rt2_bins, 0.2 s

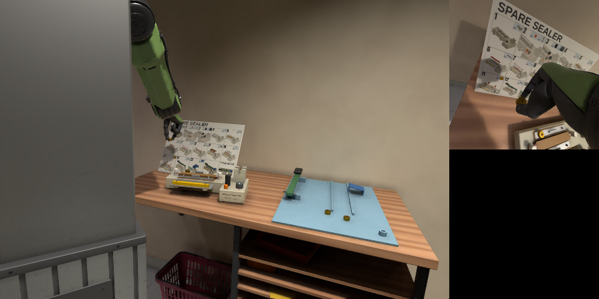R 588 -471 1021, -1 16 -99, 28 -95 -16, 7, tips 15 31 124, 15 62 125, 7 44 65, -10 42 57. Base. Camera -659 10 1235, 83 -53 -20, -53 -85 4

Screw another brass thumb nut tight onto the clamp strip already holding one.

0 98 115 111 125 132 92 255 128 128 128 128 128 128 128 128 128 128 128 128 128 128 128
